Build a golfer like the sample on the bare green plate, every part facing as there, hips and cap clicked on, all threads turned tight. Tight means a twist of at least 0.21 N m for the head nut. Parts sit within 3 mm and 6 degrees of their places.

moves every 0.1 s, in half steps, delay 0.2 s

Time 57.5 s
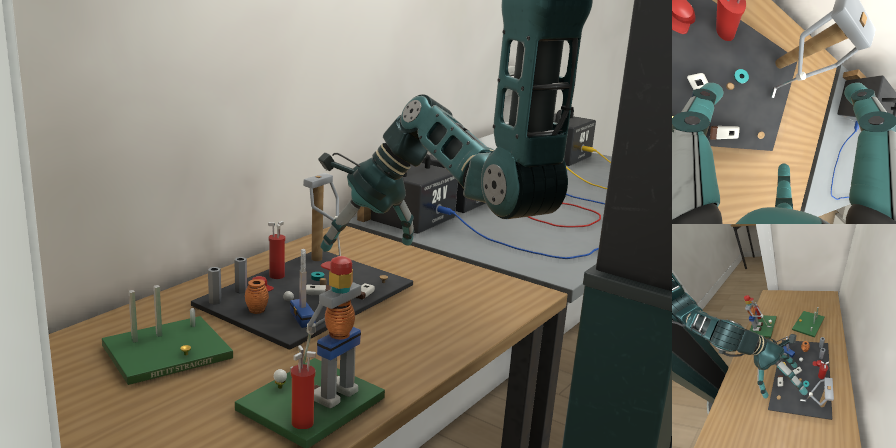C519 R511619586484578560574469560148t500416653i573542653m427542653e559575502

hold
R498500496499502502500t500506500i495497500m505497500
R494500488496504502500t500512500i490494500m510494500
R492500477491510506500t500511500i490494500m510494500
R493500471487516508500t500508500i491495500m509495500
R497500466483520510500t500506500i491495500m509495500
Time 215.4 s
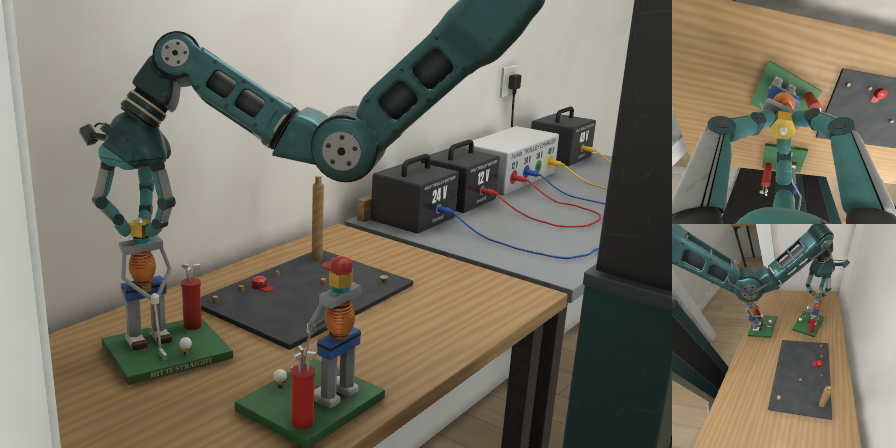C519 R428600525500600499591500541024t500479652i517510652m482510652e503567518

R500498500502520501500t500499500i501500500m499500500
R499498502500464500500t500498500i501501500m499501500
R499500502500420500500t500498500i501501500m498501500
R500502500500400500500t500497500i502501500m498501500
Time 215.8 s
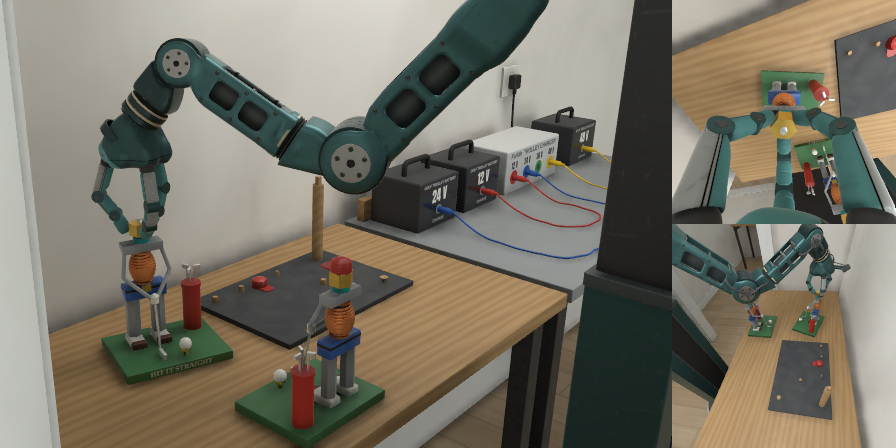C519 R428600524499600500600501509027t500478652i518511652m481511652e505570514

R500502500500396500500t500498500
R500500500500396500500
R500498500500396500500t500501500i498499500m502499500
R499500502500396500500t500503500i497498500m503498500
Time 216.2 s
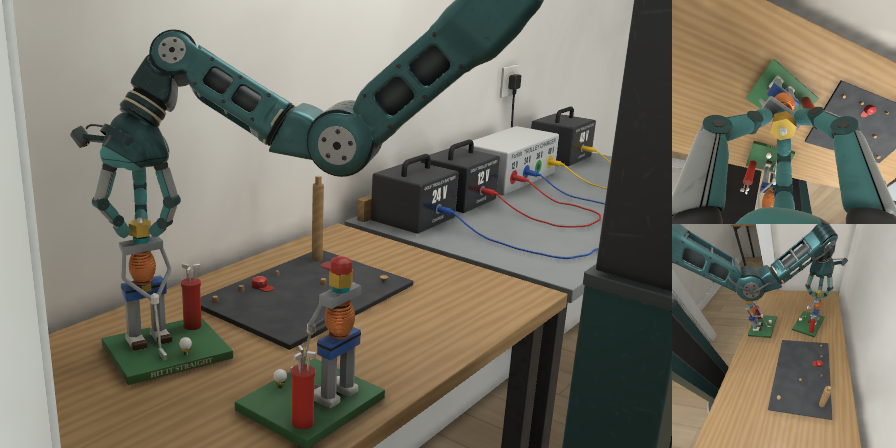C519 R428600525500600500570500572032t500475652i520512652m479512652e501566519

R499500502497402500500m503498500
R500498500497436500500t500503500
R500498500500480500500t500500501
R500500500500536500500t500503499i495497498m505497498
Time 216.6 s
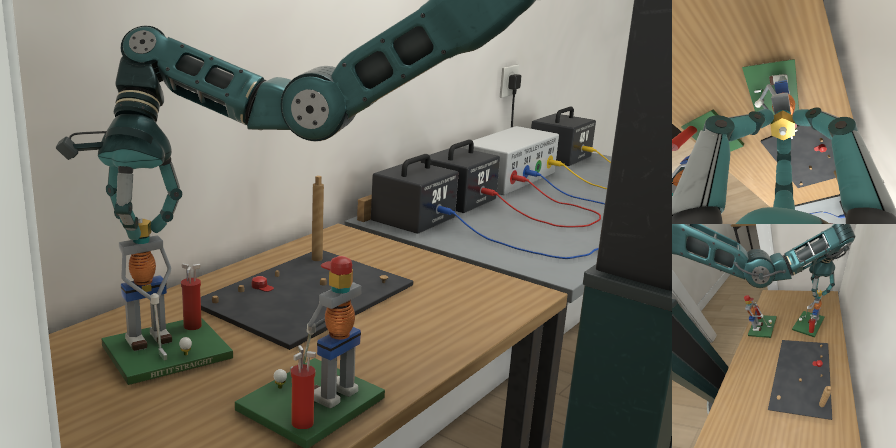C519 R428600525500600499506501600027t500477652i518510652m481511652e493555524

R500500500500580500500t500506497i491495496m509495496
R502500501500602500500
R503500500500604500500t500506497i491495495m509494495
R501500498500604500500m510494495
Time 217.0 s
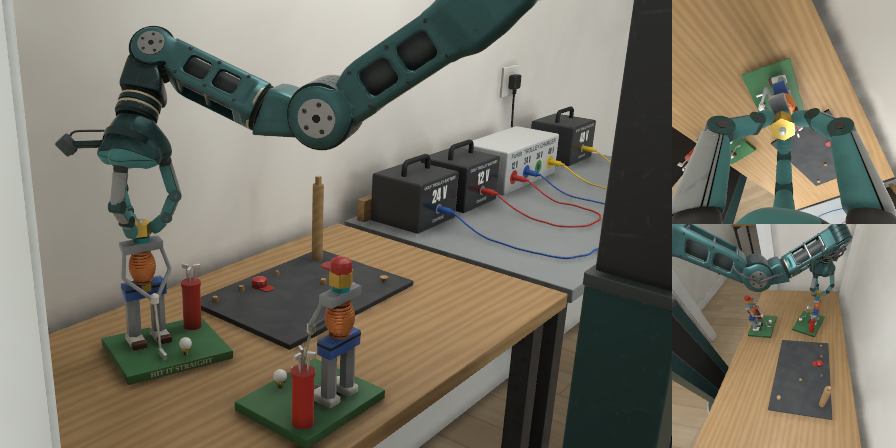C519 R428600525500600500538500593024t500478652i516510652m482510652e495558523

R501500498500604500500
R501498498500604500500t500506498
R500498497500598500500t500504498i494496497m507496496
R498498499500564500500t500502499i498499499m502498499
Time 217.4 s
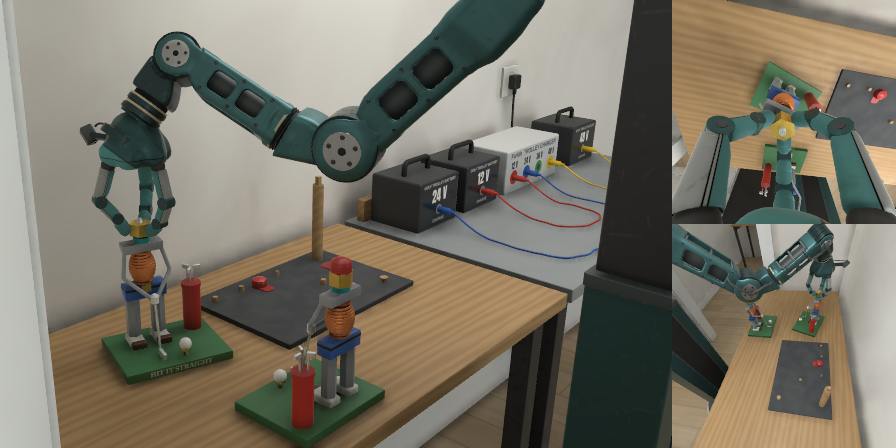C519 R428601525500600499591500541024t500479651i516509651m482510652e503567518

R498498499500528500500t500499500i501500500m499500500
hold
Rt500498500i501501500m499501500
Rt500497500i501501500m499501500
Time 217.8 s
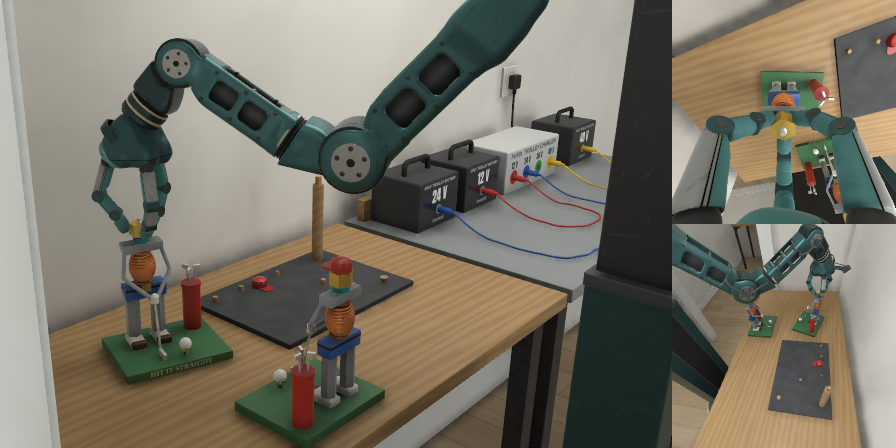C519 R428600525500600499600500503026t500478651i518510652m481511652e505570514

Rt500499500
R501500498500492500500
R501502498500458500500
R502502501500420500500
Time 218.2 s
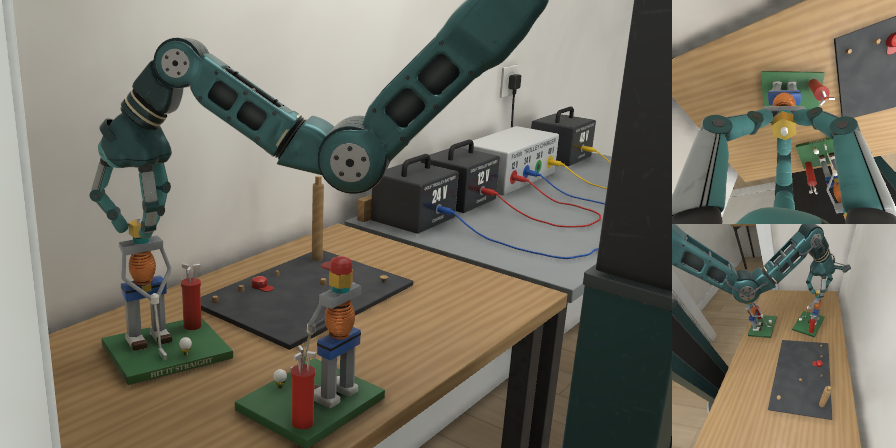C519 R428600525500600499600500504030t500476651i519511652m480512652e505570514

R500500503500400500500i500500499
R499500502500396500500i502501500m499501500
R499500502499396502500t500499501i503502500m498501500
R499500502499396502500t500500501i499499501m502499500
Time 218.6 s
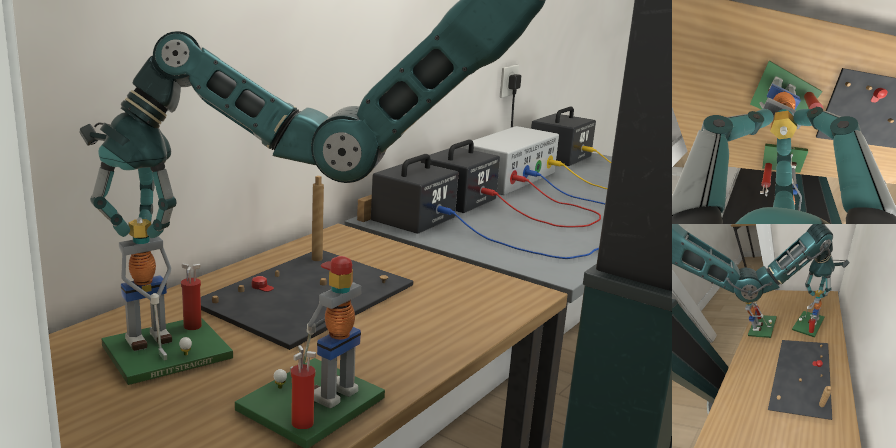C519 R428600525500600500582500557030t500476651i519511652m480512652e503567518

R499498502500396500500t500503501i497498501m504498500
R500498500500402500500
R498498499499436502500t500501499i498499499
R500500500499480502500t500504498i494496497m505497498
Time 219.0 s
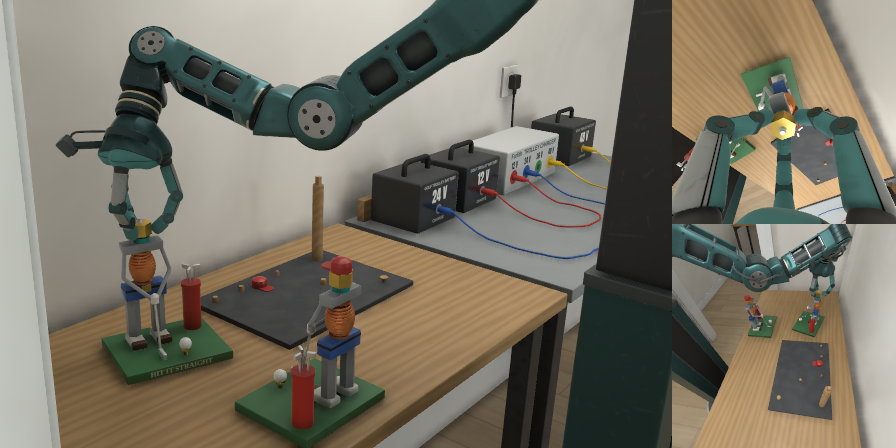C519 R428600525500600500520500598028t500477652i519511653m481511652e495558523

R500500500500536500500t500507497i490494495m509495496
R502500501501580498500t500505499i493496497m507496497
R502500501500602500500
R501500498500606500500t500505498m507496496
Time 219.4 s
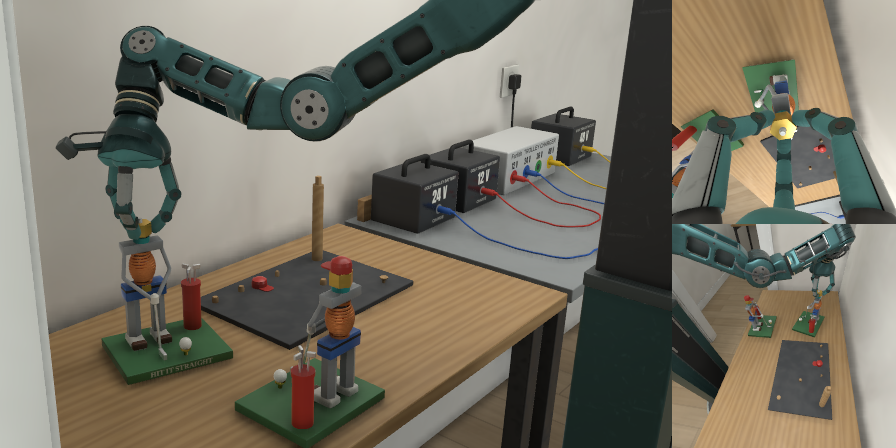C519 R428601525500600500520500598024t500479652i517510652m482510652e493555524

R501500498500604500500t500506498i493496497m508495496
R500500500500604500500t500507497i491495496m509494495
R500500500500604500500m510494495
R498498499500598500500t500505498i493496497m507495497
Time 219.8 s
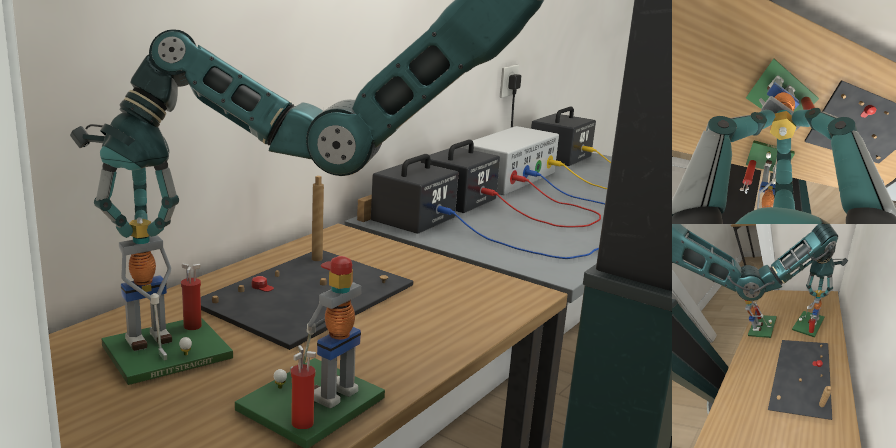C519 R428601525500600500582500558024t500479652i517510652m483510652e501566520

R498498499500564500500t500502499i498499499m503498499
R498500499500520500500t500499500i501500500m499500500
R498500499500464500500t500498500i501501500
R500500500500420500500t500498500i501501500m499501500
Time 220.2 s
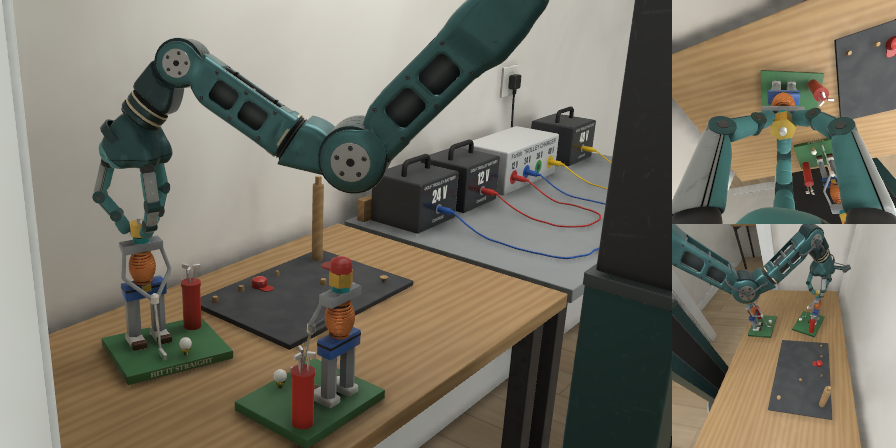C519 R428600525500600499600500505025t500479652i518510652m482510652e505570514

R500500500500400500500t500497500i502501500m498501500
R500500500500396500500t500497500m497502500
R500500503499394502500t500498500
R499500502499396502500t500502500i498499500m503499500
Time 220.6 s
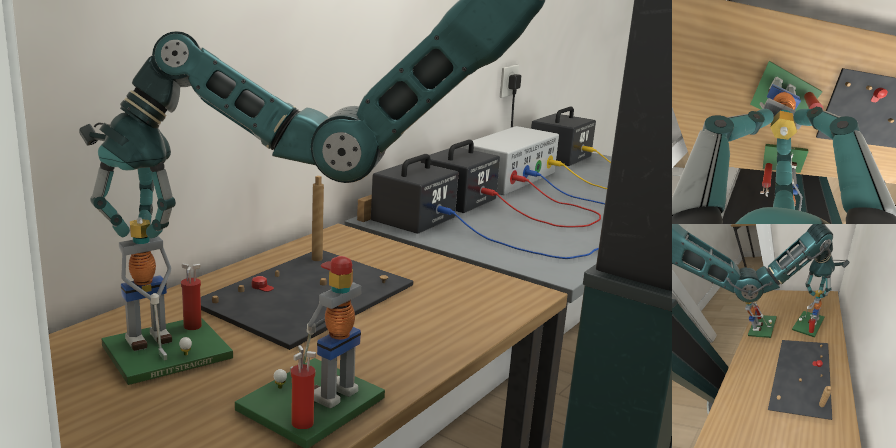C519 R428601524500600500582500557030t500476652i520511652m480512652e503567518

R499500502499396502500t500504500i497498500
R500498500500402500500m504498500
R500498500500436500500i499500500m501500500
R498500499500480500500t500502499i496498498m504498498
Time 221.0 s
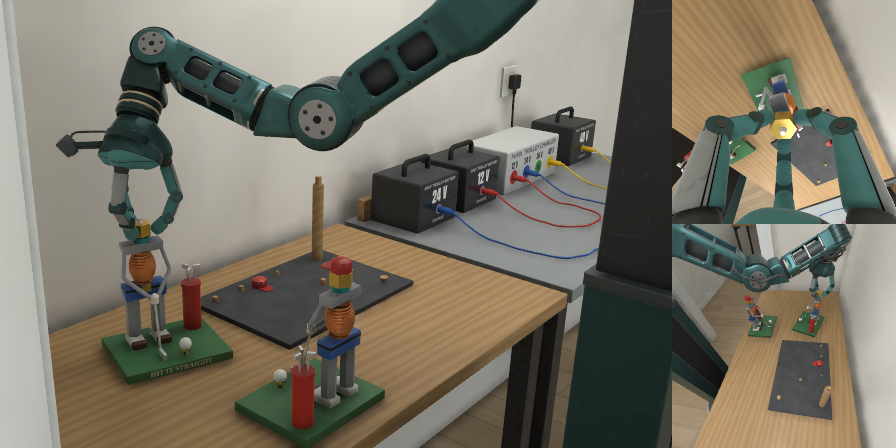C519 R428601525500600500520500598027t500477652i519511652m481511653e495558523

R500500500500536500500t500505498i491495496m508495496
R500500500500580500500i492496496
R501500498500602500500i494497497m507496497
R501500498500604500500
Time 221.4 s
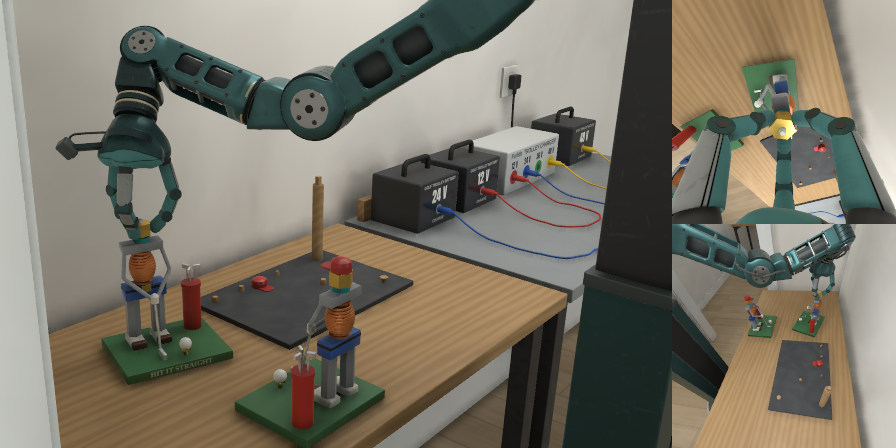C519 R428601525500600500520500598024t500478652i517510652m482510652e493555524

R501500498500604500500t500506498i493496497m508495496
R500500497500604500500t500507497i492495496m509495495
R498500499500604500500m510494495
R498498499500598500500t500505498i494496497m507496497
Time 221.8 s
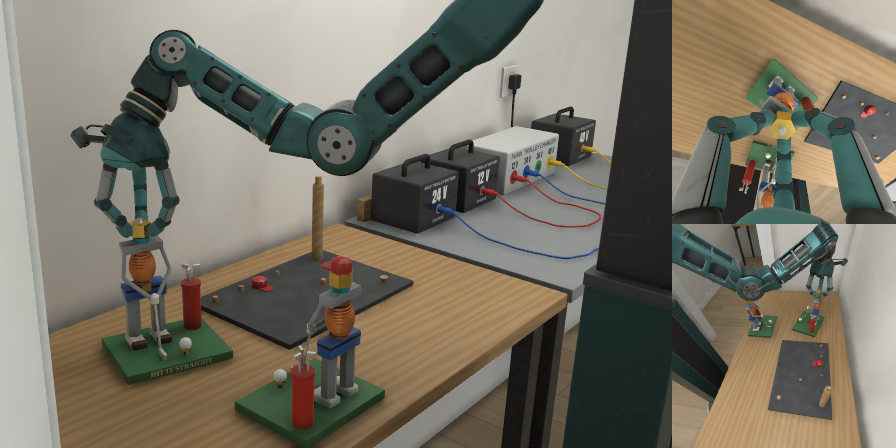C519 R428601525500600500582500558024t500479652i517510651m483510652e501566520

R498498499500564500500t500501499i498499499m502499499
R498498499502520501500t500499500i501500500m499500500
R497500500502464501500t500499500i501501500m499501500
R497500500500420500500t500498500i501501500m499501500
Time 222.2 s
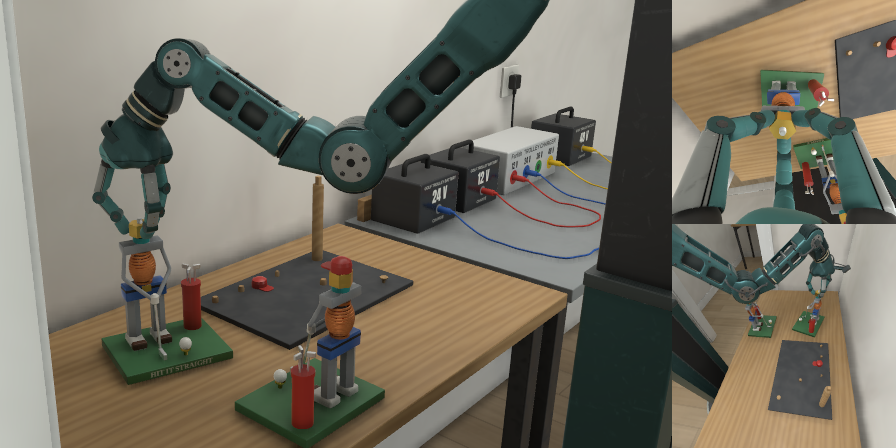C519 R428601525500600499600500505025t500478651i517510652m482510652e505570514

R499500502500400500500t500497500i501501500m498501500
R500500500500396500500m498501500
R502500501500396500500t500499500
R500500500500396500500t500501501i499499500m502499500
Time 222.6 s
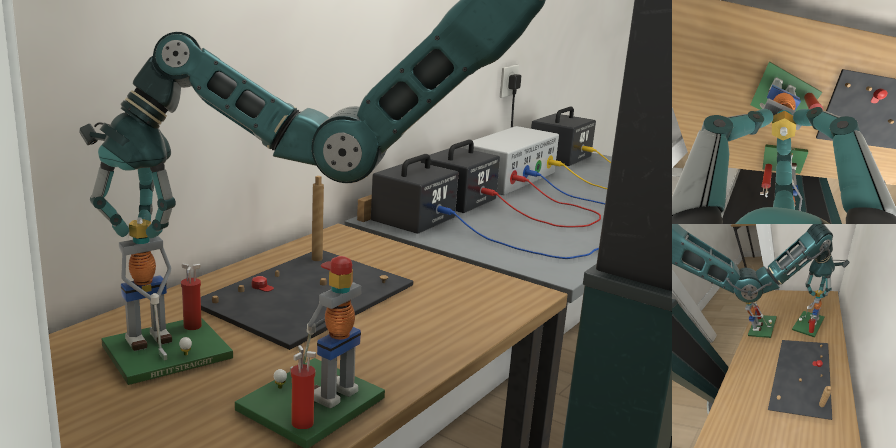C519 R428601525500600500582500557030t500475652i519511652m480512652e503568518

R499500502500396500500t500503501i498499500m504498500
R499498502498402499500t500503500
R500498500497436500500t500501500m501500500
R498500499499480502500t500503498i495497498m505497497
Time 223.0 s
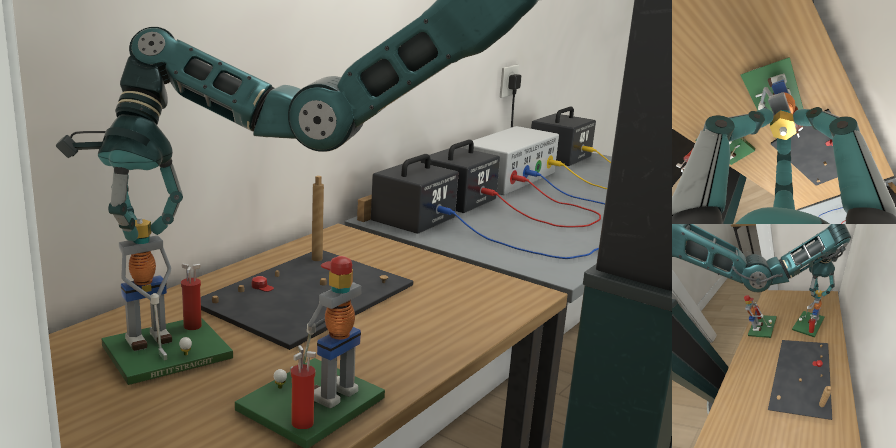C519 R428601525500600500520500598028t500477652i518511652m481511652e495558523

R500500500500536500500t500507497i491495496m509495495
R500500500501580498500t500505498i493496497m507496497
R500500500500602500500
R500498500500604500500i495497498
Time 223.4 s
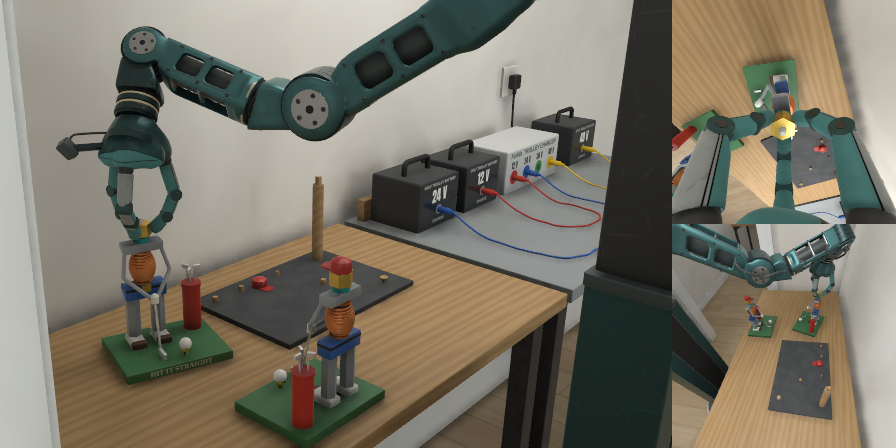C519 R428601525500600499520501598024t500478651i517510652m482510652e493555524

R500498500500604500500t500505498i494496497m508495496
R498500499500604500500t500506498i493496497m509495496
R498500499500604500500t500507497i491495496m510494495
R498498499500598500500t500505498i494496497m508495496
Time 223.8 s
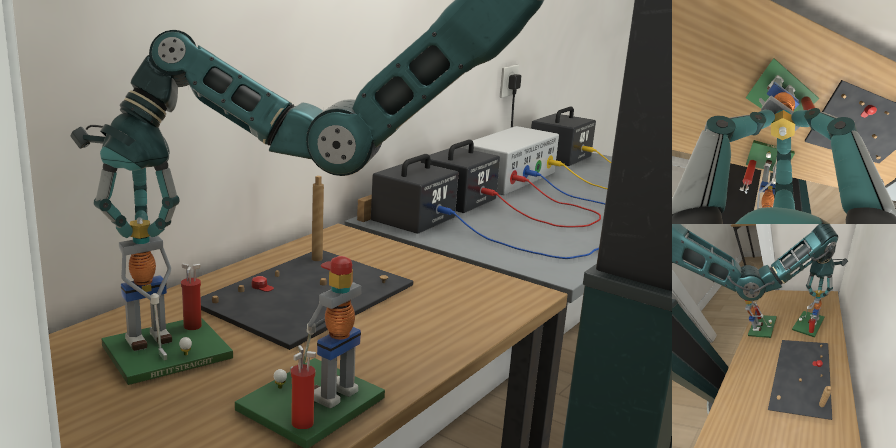C519 R428601525500600499582500558024t500478651i517510652m482510652e501566520

R498498499502564501500t500501499i498499499m503498499
R497498500502528501500t500499500i501500500m499500500
Rt500498500i501501500m499501500
Rt500498500i501501500m499501500
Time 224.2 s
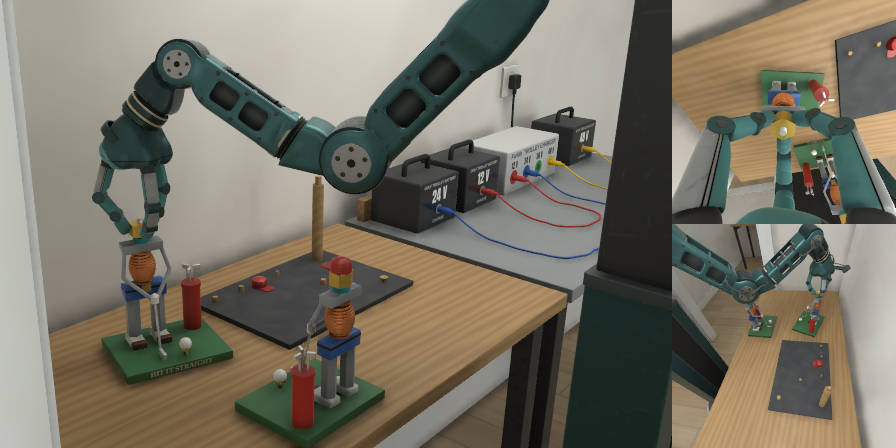C519 R428601524499600500600501505025t500478651i517510652m482511652e505570514

Rt500497500i502501499m499501499
R501502498t500499500i501501500
R501502498500492500500
R503502500501458498500
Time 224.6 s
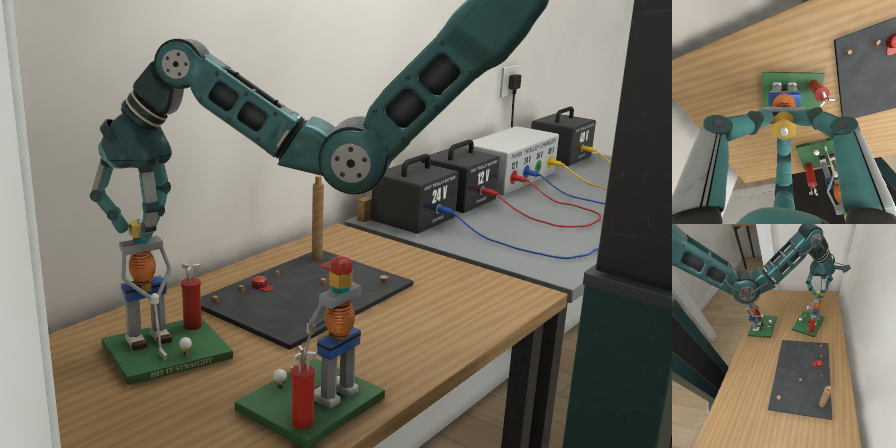C519 R428600525499600500600501503031t500476651i519511651m479512652e505570514

R502500501500420497500t500499500i502501500m499501500
R499500502498400499500t500498501i503502501
R499500502499396502500m499501501
R499500502499396502500
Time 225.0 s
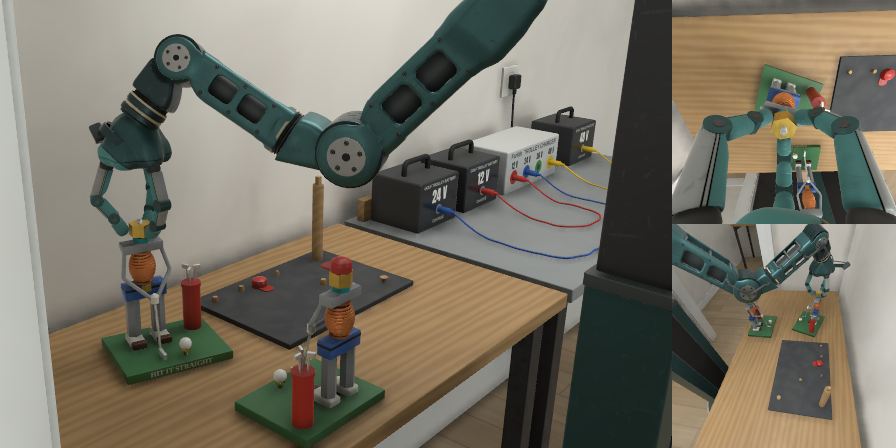C519 R428601524500600500591500541032t500475651i521512652m478512652e504569516

R500498500499396502500t500502500i498499500m501499500
R500498500500396500500t500505500i495497500m504498500
R500500500500402500500m504498500
R498500499499436502500t500504500m504498500
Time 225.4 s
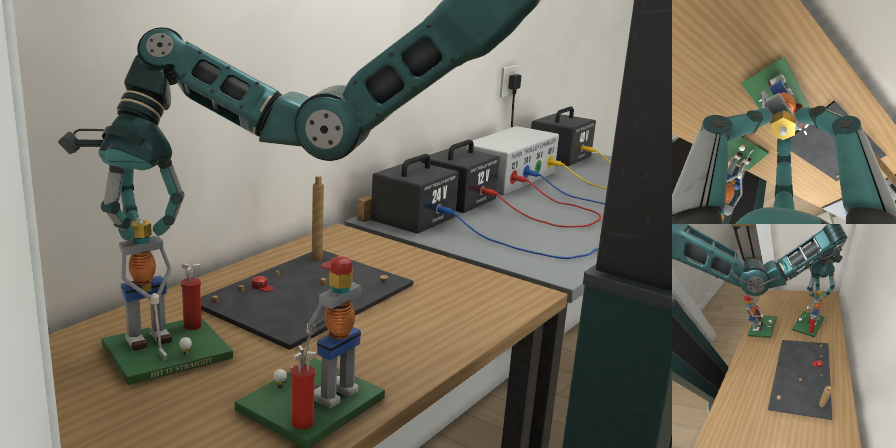C519 R428601525500600500538500593033t500475652i521512653m478513652e497561522

R499500502499480502500t500502499i497498498m503499499
R499500502500536500500t500504498i493496496m506496497
R500500503501580498500t500506497i491495495m509495495
R500500500500602500500t500505498i495497498m506496497
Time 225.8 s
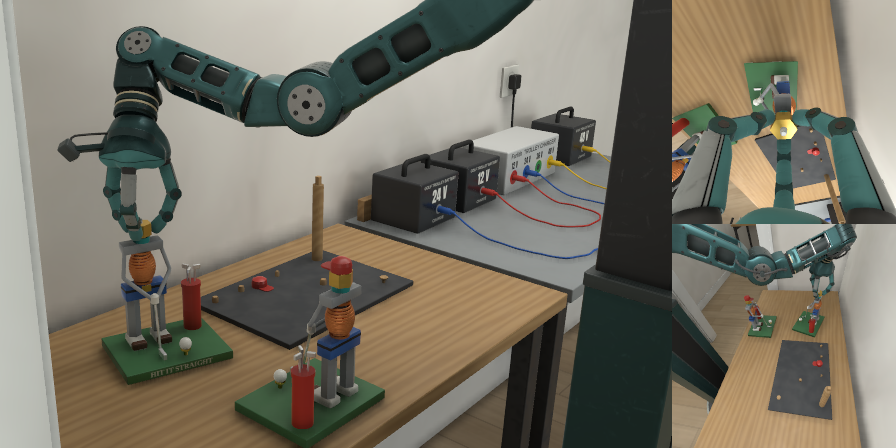C519 R428601525499600500504500600026t500478652i517510652m481511652e491553524

R500498500500606500500i495497498
R500498500500606500500t500506497i494496497m507496496
R500500500500604500500i493496496m508495496
R500498500500604500500t500507497i492495496m509495496
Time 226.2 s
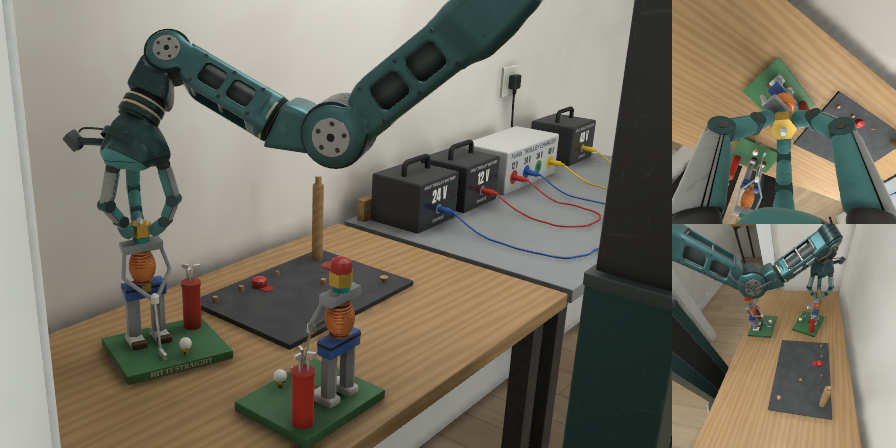C519 R428601525500600500570500572025t500479652i517510652m482511652e499564521

R500498500500598500500t500505498i494497497m506496497
R500498500500564500500t500502499i498499499m502499499
R500498500502520501500t500499500i501500500m499500500
R500498500500464500500t500498500i501501500m499501500
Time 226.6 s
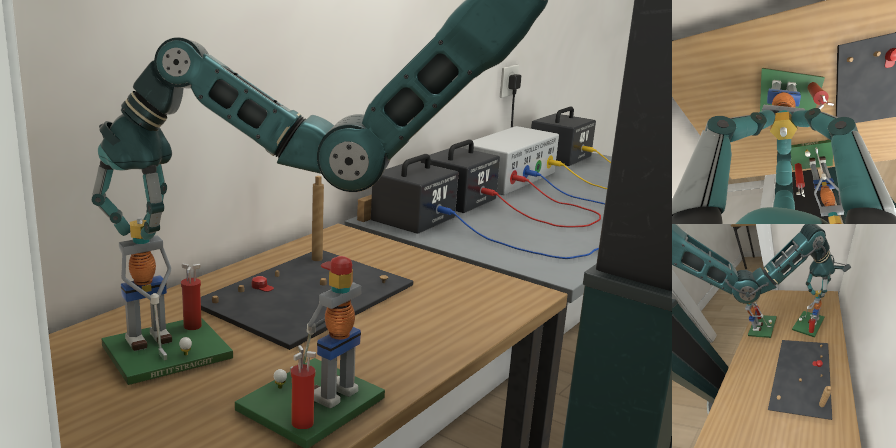C519 R428601524500600499600500509025t500479651i517510651m482511652e505570515

R500500500500420500500t500498500i501501500m498501500
R500502503500400500500t500498500i502501500m498501500
R500502500500396500500
R500500500500396500500t500499500i502501500
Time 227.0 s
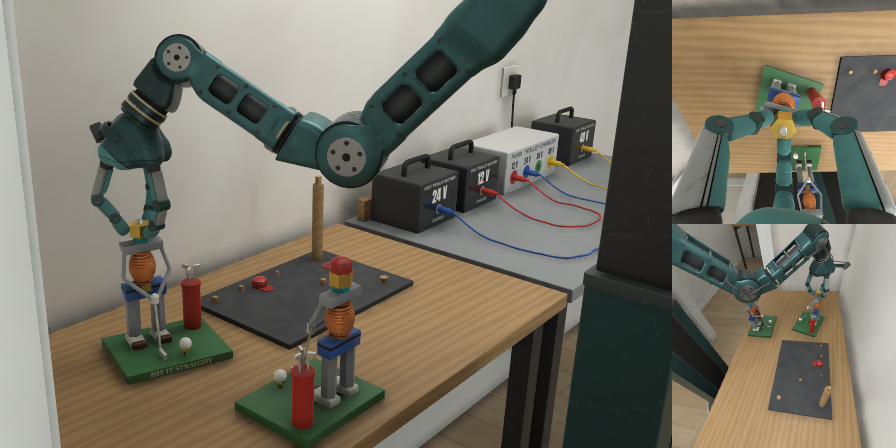C519 R428601525500600500591500541029t500477652i519511652m480512652e504569516

R500498500499394502500t500501501i499499501m501499501
R499498502499394502500t500503501i497498501m503498501
R499500502500402500500m504498500
R500500500498438499500t500502499i497498499m503498499
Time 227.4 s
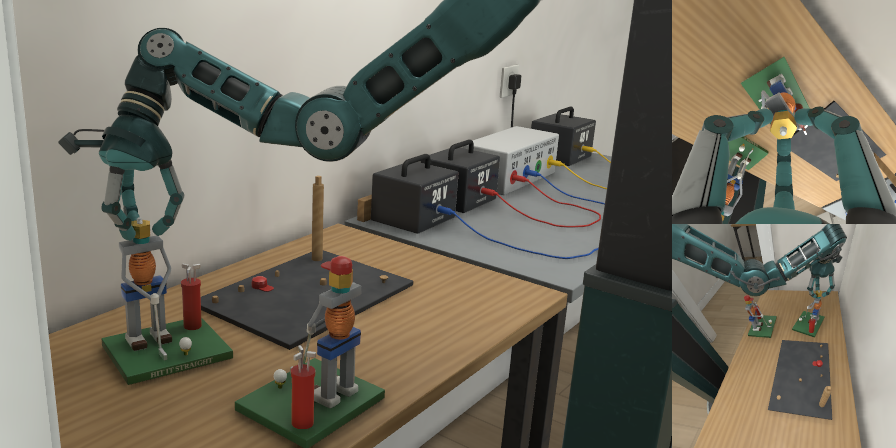C519 R428601525499600500538500593031t500476652i520512652m479512652e498561522

R500500500498480499500t500505498i494496497m506496497
R500500500500536500500t500508496i491495495m509495495
R500498500502580501500t500507497
R502498501500602500500t500508497i492495496m509495496
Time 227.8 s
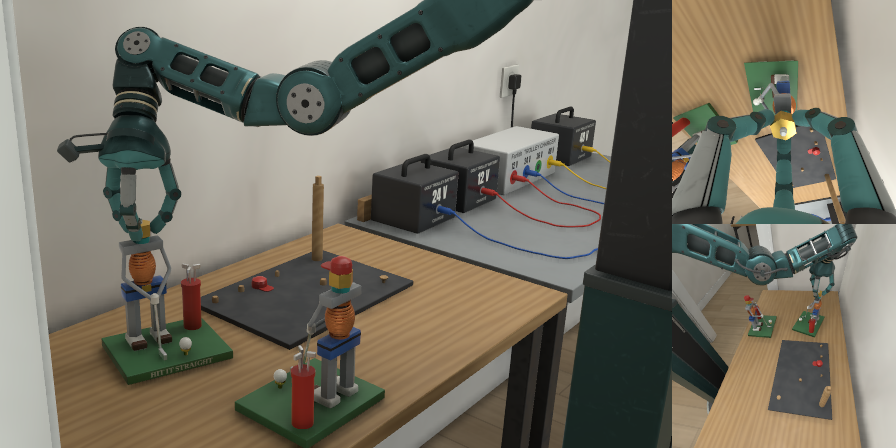C519 R428601525500600499505501600025t500478652i517510652m482510652e491553524

R500498500500604500500i491495496
R500498500500604500500t500508497i490494496m510494496
R500498500500604500500m510494495
R500498500500604500500
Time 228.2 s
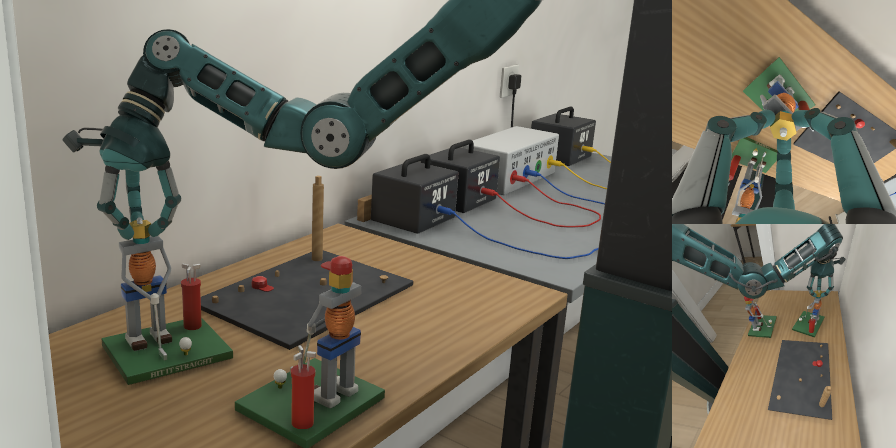C519 R428601525500600500569500572024t500479652i517510652m482510652e499563521

R500498500500598500500t500506498i493496497m508495497
R500498500500564500500t500502499i498499499m503498499
R500498500502520501500t500499500i501500500m499500500
R500500500500464500500t500498500i501501500
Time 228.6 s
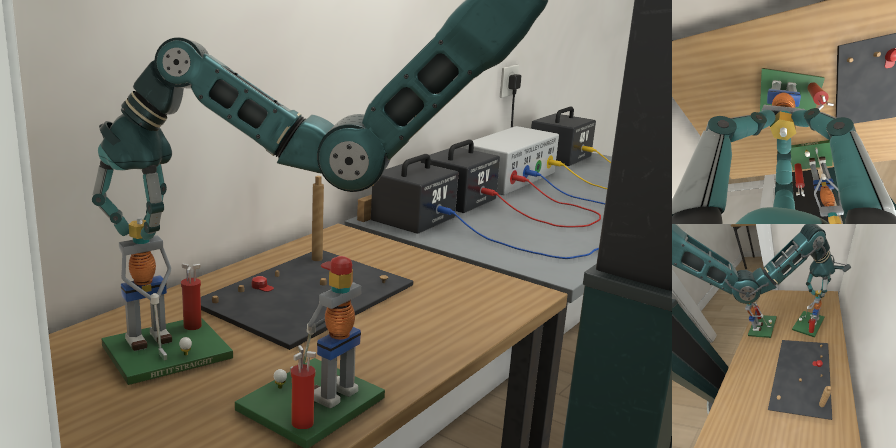C519 R428601525500600499600500509024t500479652i517510652m482510652e505570515

R500500500500420500500t500498500i501501500m499501500
R500500500500400500500t500498500i502501500m498501500
R500500500500396500500t500498500m498501500
R500500500500396500500
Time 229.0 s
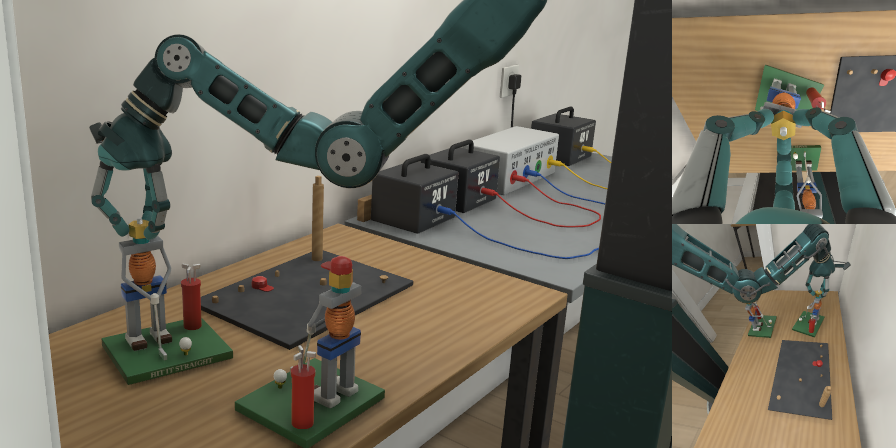C519 R428601525500600500591500541029t500477652i519511653m480512653e504569516

R500500500499396502500t500502500i498499500m503498500
R499500502499396502500t500504501
R499500502500402500500m504498500
R500498500498436499500t500501500i496498499m503498499
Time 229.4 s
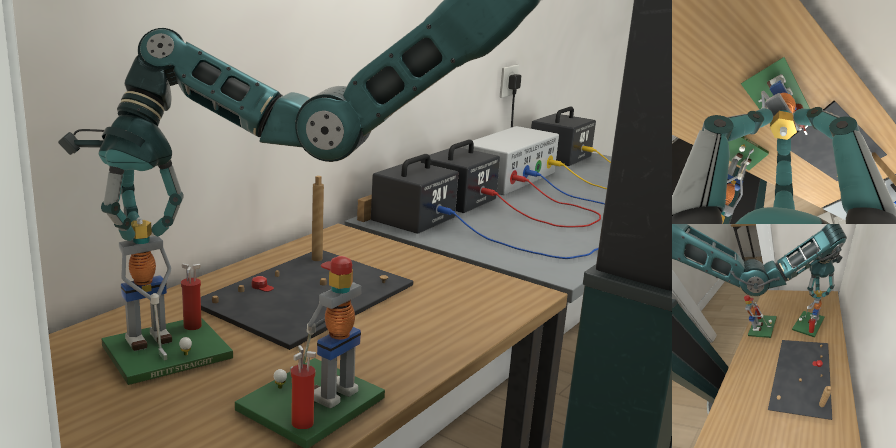C519 R428601525499600500538500592029t500476652i519511653m480511653e498561522

R501500498498480499500t500505498i492496497m507496497
R500500500500536500500t500508496i489493495m510494495
R502500501500580500500t500508496m510494495
R502500501500600500500i490494495m511494495
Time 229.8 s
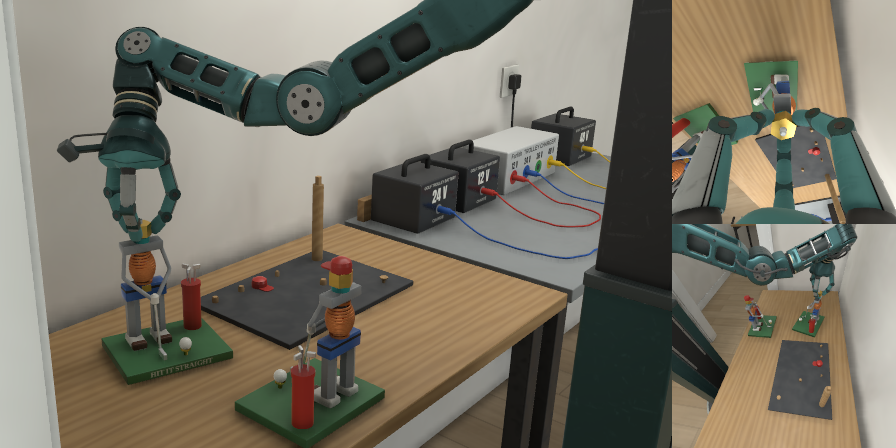C519 R428601525500600499505501600025t500478653i517510653m482510652e491553524

R503498500500604500500
R501498498500606500500
R501498498500604500500
R501498498500604500500
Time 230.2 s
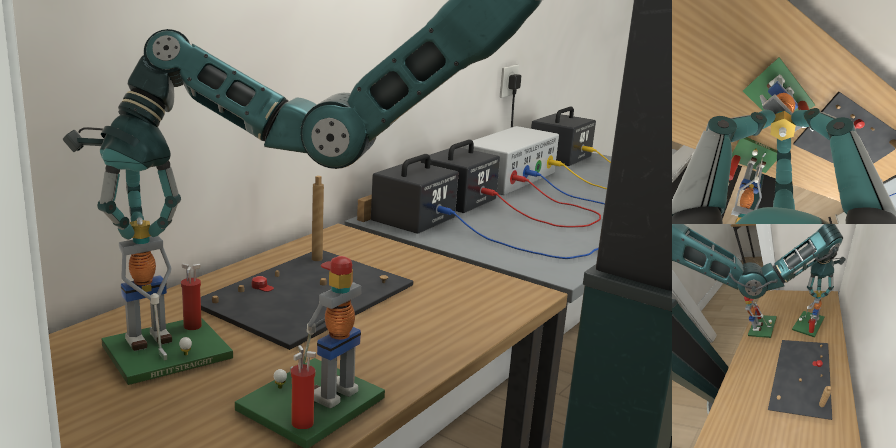C519 R428601525500600499569500572024t500479652i517510652m483510652e500563521

R500498497502598501500t500505498i492496496m508495496
R498498499502564501500t500502499i497498499m503498499
R498498499502528501500t500499500i501500500m499500500
Rt500499500m499501500
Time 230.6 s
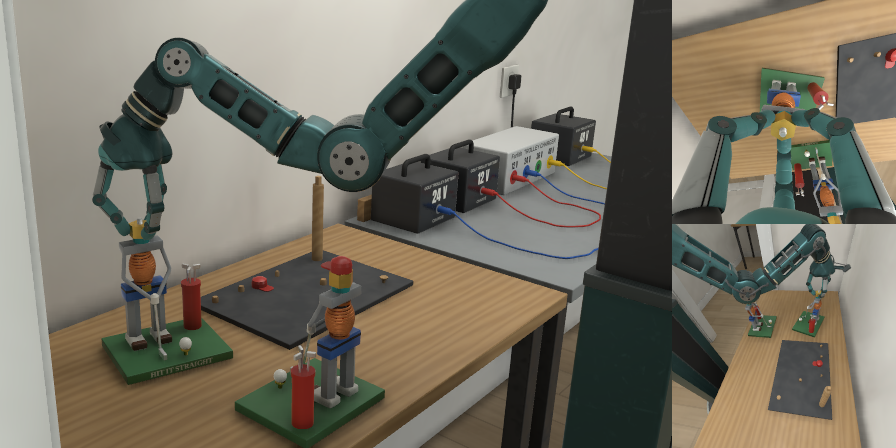C519 R428601525500600499600500510024t500479652i517510652m482510652e505570515

Rt500498500i501501500m499501500
Rt500497500i502501500m498501500
Rt500497500i503502499m497502499
hold
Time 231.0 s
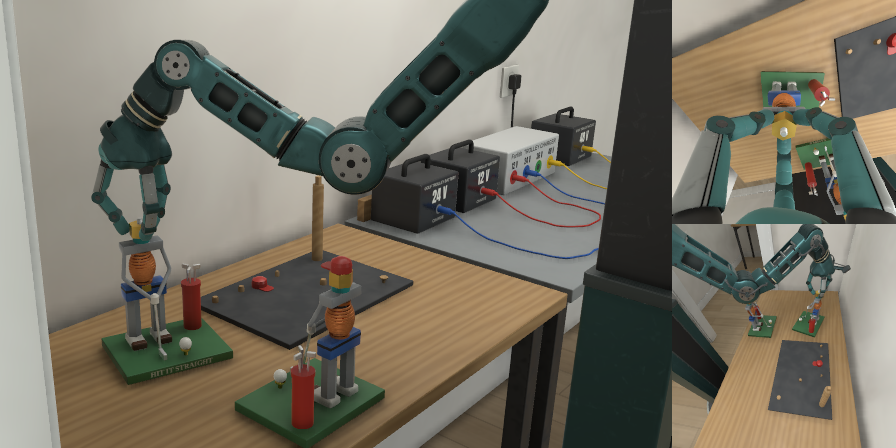C519 R428601525499600500600501503028t500477652i519511653m480511653e505570514

R502500501500494500500i503502500m498501500
R502500501500458500500t500499500
R502502501500420500500
R499500502500400500500
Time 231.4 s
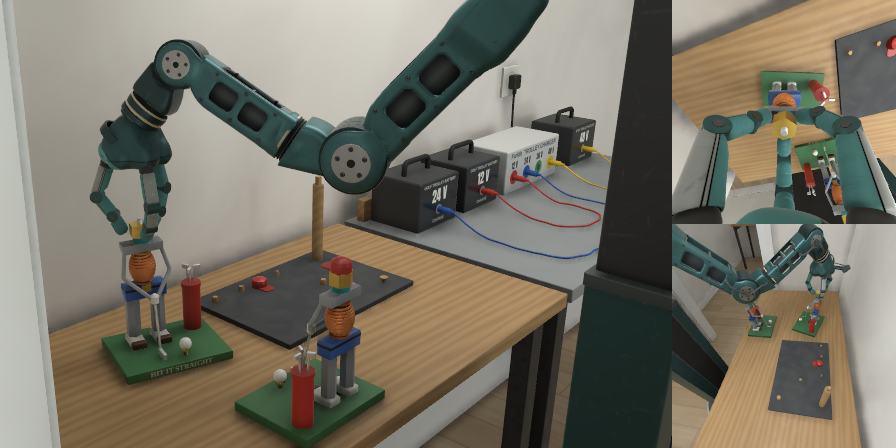C519 R428601524500600500600500508034t500475652i522513652m478513652e505570514

R499500502500396500500
R499498502500396500500
R499500502499396502500t500502500i497499500m502499500
R499500502499396502500t500504500i496497500m504497500
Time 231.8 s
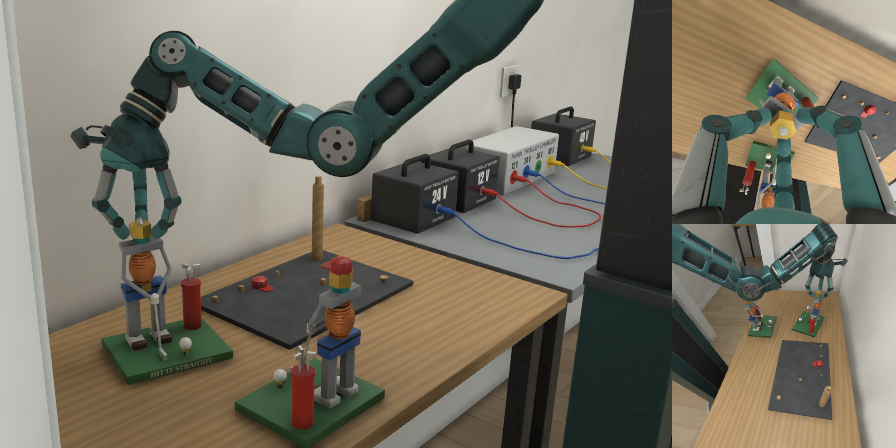C519 R428601525500600500570500572036t500474652i523513653m477513652e502566519

R500500500500402500500
R498498499500436500500t500504501i496498500m504498500
R498498499498480499500t500501500i497498499m503498499
R500500500500536500500t500504498i493496497m506496497
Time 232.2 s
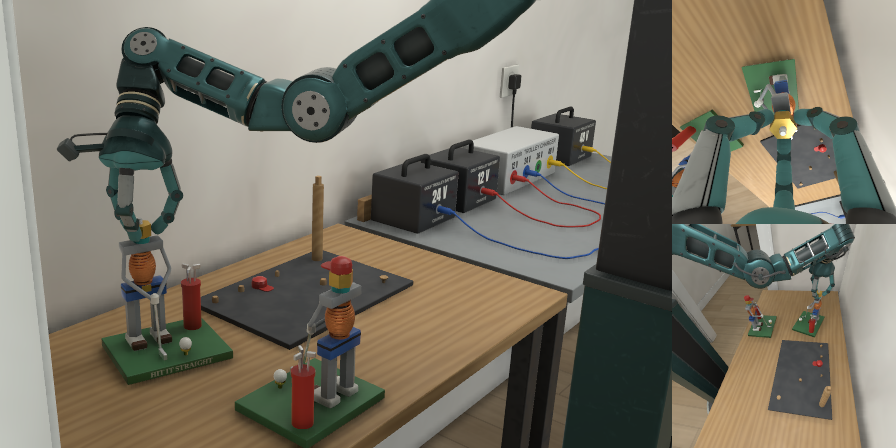C519 R428601525500600500505500600028t500477652i519511653m481511653e493555523

R502500501500580500500t500505497i493496496m507496496
R503500500500602500500t500506498i493496497m508495497
R501500498500606500500t500507498i492496497m508495497
R500500497500604500500t500508497i492495497m509495496
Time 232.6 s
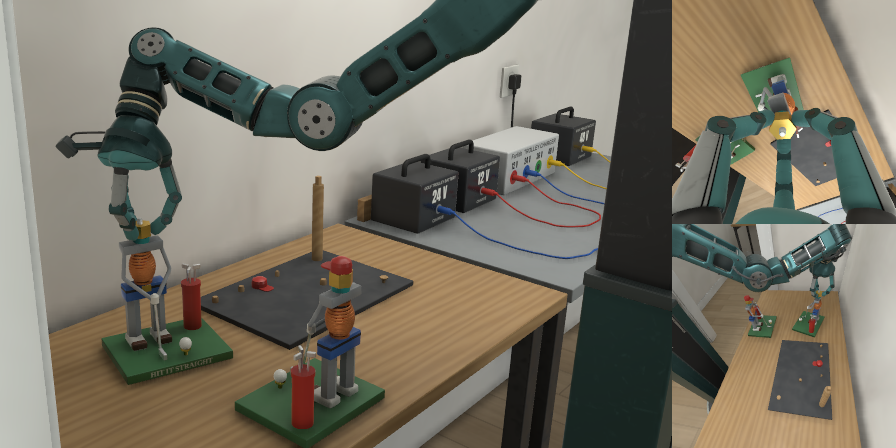C519 R428601525500600500538500593024t500478652i517510652m483510652e495558523

R500500497500604500500t500509496i491495496m510494495
R498500499500604500500
R498500499500598500500t500506498i493496497m508495497
R498498499500564500500t500502499i498499499m503498499
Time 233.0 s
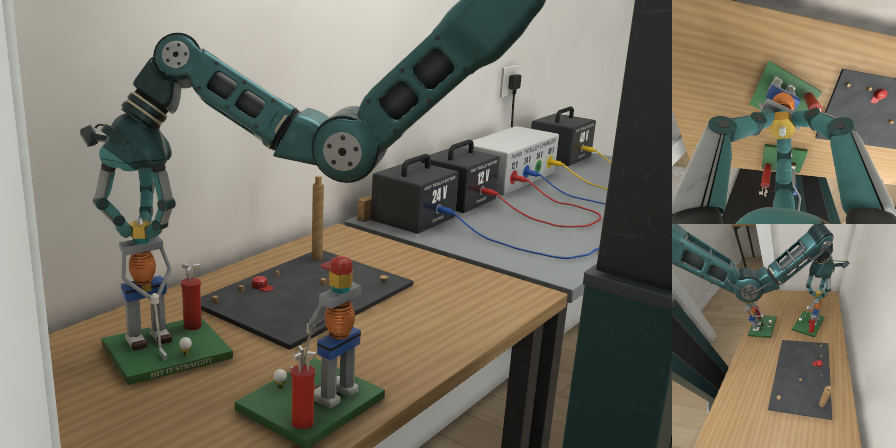C519 R428601525500600499591500541023t500479652i516510652m483510652e503568518

R498498499502520501500t500499500i501500500m499500500
R497500500502464501500t500499500i501501500m499501500
R497500500500420500500t500498500i501501500m498501500
R499500502500400500500t500497500i501501500m498501500
